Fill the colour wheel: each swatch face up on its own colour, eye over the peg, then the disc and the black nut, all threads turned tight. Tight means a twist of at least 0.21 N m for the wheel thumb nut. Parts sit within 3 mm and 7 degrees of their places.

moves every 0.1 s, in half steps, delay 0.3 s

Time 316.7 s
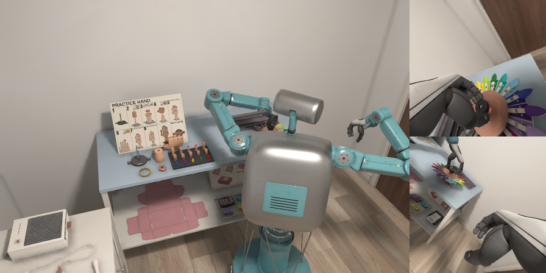C536 R694764608500600499470501595039t515520625i524575625m507574625e727754531 L594782663500600500447500415030t515476624i524431626m506431625e506721640

L500500500500384500500t501498500e611486507
L500502500499386502500
L499500497499386502500e595502499
L499502497499396502500t502497500e583496491
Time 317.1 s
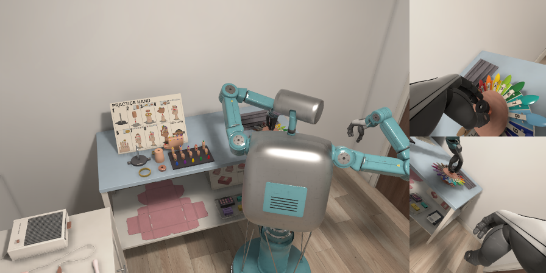C536 R694764608500600499470501595039t515520625i524575625m507574625e727754530 L593782663501600500527500404031t514477624i524431626m506431625e526715643

L501500498499436502500
hold
L499500497500496500500t501498500
hold
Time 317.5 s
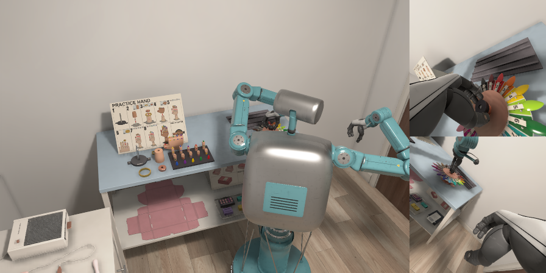C536 R694764608500600499470501595039t515520625i524575625m507574625e727754531 L593782663500600500586500449030t515476625i524431626m506431625e546714642

hold
Lt500499500i500505500m500503500
Li500506500m500505500
Lt499500500i500506500m500505500
Li500501500m500502500
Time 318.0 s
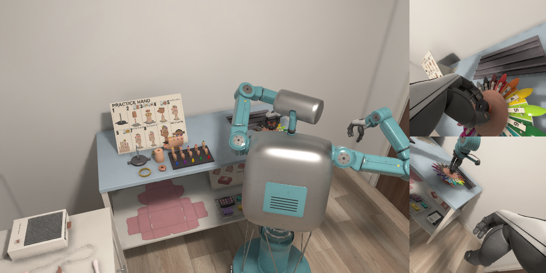C536 R694764608500600499470501595039t515520625i524575625m507574625e727754531 L593782663500600501588500453029t516475625i524431626m506431625e548714642

Lt500494499i500503499m500501499
Lt500489497i499505498m500502498
L502500501500512500500t500489497i499506498m500503498
L501500503500552500500t500492498m500503499e470488498
L499500502500592500500
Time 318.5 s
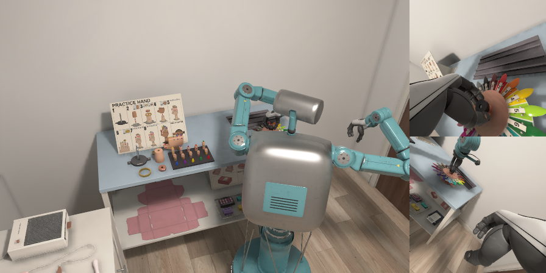C536 R694764608500600499470501595039t515520625i524575625m507574625e727755531 L593782663500600500588500453025t516475625i524434626m506434625e548714642

L500500500500610500500t502491498e420488497
L502500501500612500500t502490498m500503499
L502500501500612500500t501489498i499506499m500504499e394508495
L502500501500614500500
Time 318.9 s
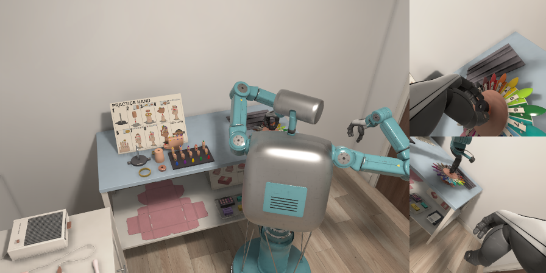C536 R694764608500600500470500595039t515520625i524575625m507574625e727754531 L593782663500600500558500419024t515474624i524435625m506435625e541712642

L500500500499614502500e392530487
L500500500497610501500
L500500500498602499500
L500500500498592499500e446532488
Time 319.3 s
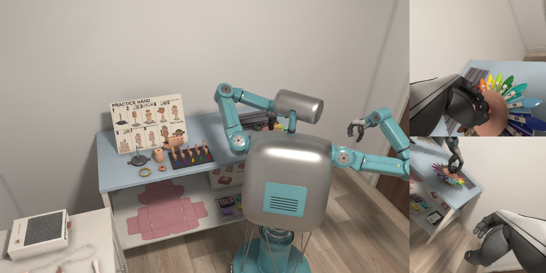C536 R694764608500600500470500595039t515520625i524575625m507574625e727754530 L594782663500600501479500402024t515474624i524435626m506435625e520714641

L502500501500586500500
L502500501500584500500
L500500500500582500500e489566517
L503502499500588500500e508588529
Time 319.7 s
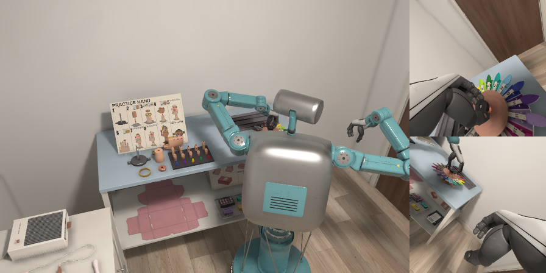C536 R694764608500600499470501595039t515520625i524575625m507574625e727755530 L594782663499600500419499441024t516474624i524435626m506435625e504721638

L500502500499598502500e530582533
L500502500497606501500
L501502498497610501500
L501502498499614502500
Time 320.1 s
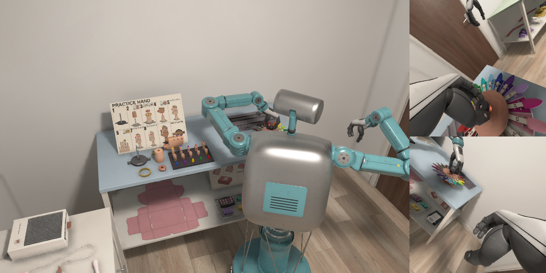C536 R694764608500600500470501595039t515520625i524575625m507574625e727754530 L594782663500600501400500500024t517474625i524435626m506435625e501734641

L501502498499616502500e604504529
L501502498499590502500
L501500498499546502500e546490506
hold
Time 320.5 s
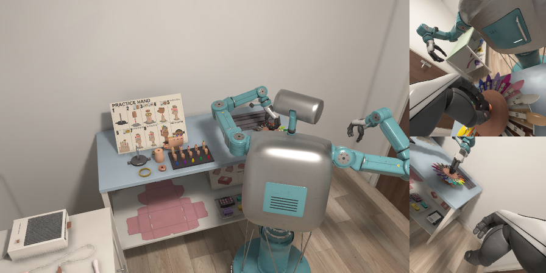C536 R694764608500600499470501595039t515520625i524575625m507574625e727754531 L594782663501600501431500572024t517474625i524434626m506435625e516743648

hold
Lt498490498i499508498
hold
Lt498492498i499506498m500503499
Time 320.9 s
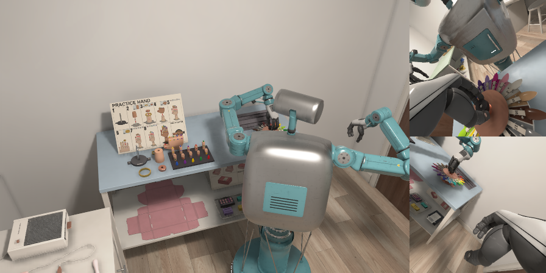C536 R694764608500600499470501595039t515520625i524575625m507574625e727754530 L594782663501600500456500590024t517474625i524434626m506435625e526742650

Lt500497500i500502500m500501500
Lt501500500i500499500m500499500
Lt501501500i500498500m500498500
Lt501501500i500497500m500498500
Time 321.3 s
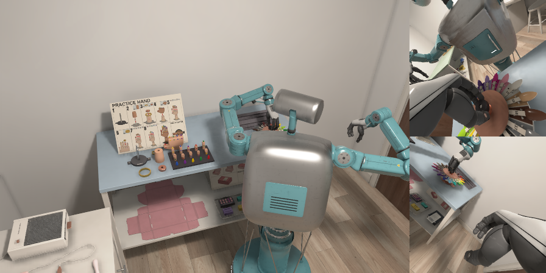C536 R694764608500600499470501595039t515520625i524575625m507574625e727754530 L594782663500600500456500590025t516475625i524434626m506435625e527742650

Lt500502500i500497500m500497500
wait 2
L500500500500492500500t499499500i500498500
L500500500500454500500i500499500
L499500502502410501500i500500499e417492482
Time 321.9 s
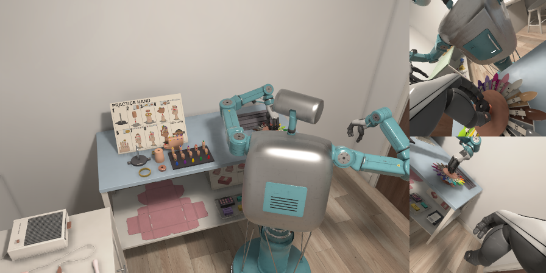C536 R694764608500600499470501595039t515520625i524575625m507574625e727754530 L594782663500600500456500590031t517477625i524431626m506432625e527742651

L497500501500390500500t499499499
L498498499499388497500
L500500500499394497500e425470466
L502498501501400498500e445452467
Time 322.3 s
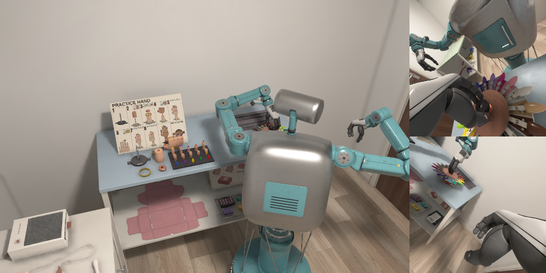C536 R694764608500600499470501595039t515520625i524575625m507574625e727754530 L594782663499600501429499571031t516477625i524430626m506431625e518742649

L502498501501406498500e465444471
L500498500501410498500
L500498500499412497500
L500500500499410497500e519454494
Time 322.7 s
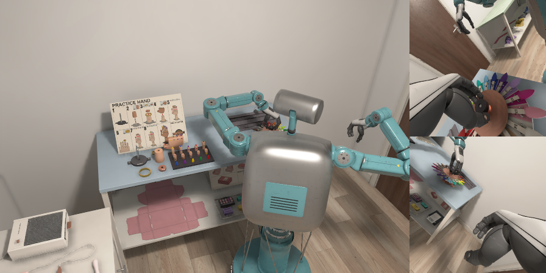C536 R694764608500600499470501595039t515520625i524575625m507574625e727755531 L594783663499600500400499500031t515477624i524430625m506431625e503735642

L500500500501410498500i500501500
L500498500502404501500e556452509
L501498503500394500500
L501500503500388500500e597460516
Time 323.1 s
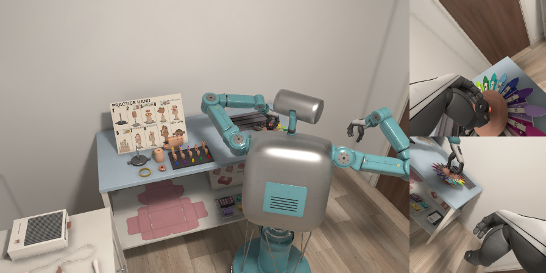C536 R694764608500600499470501595039t515520625i524575625m507574625e727754530 L594783663499600500421499439030t515476624i524430625m506431625e502725639

L500500500500386500500
L498500499502384501500e612480510
L500500500502384501500t501498500
L500500500499386502500e598498501
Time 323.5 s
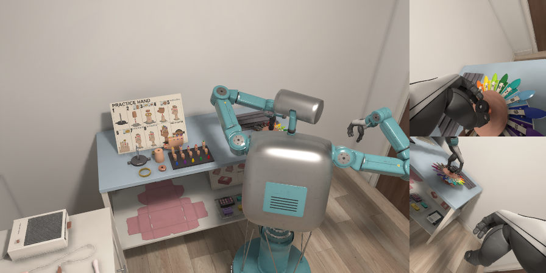C536 R694764608500600499470501595039t515520625i524575625m507574625e727754530 L594782663500600500483500401030t515477624i524431625m506431625e518716642

L499502497499386502500
L499500497499410502500e565504495
L501500498499454502500t501497500
hold
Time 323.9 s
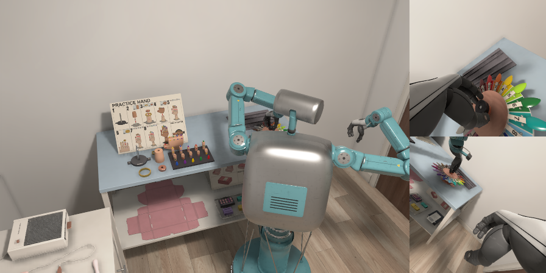C536 R694764608500600499470501595039t515520625i524575625m507574625e727754530 L593782663500600500562500422031t514477624i524431625m506431625e539714643

Lt501498500
Lt501498500
L500502500
hold
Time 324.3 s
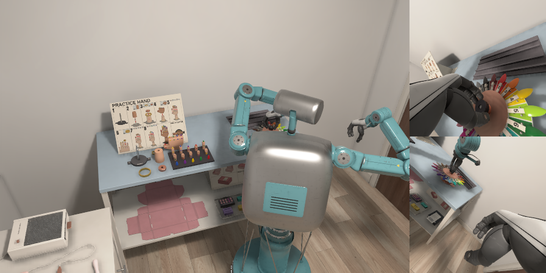C536 R694764608500600499470501595039t515520625i524575625m507574625e727755531 L593782663499600501588501453029t515476624i524431625m506431625e548714642

L500502500
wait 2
Lt500499500
hold
Li500502500m500503500
Li500504500m500505500
Li500504500
Li500504500m501500500
Li500504500
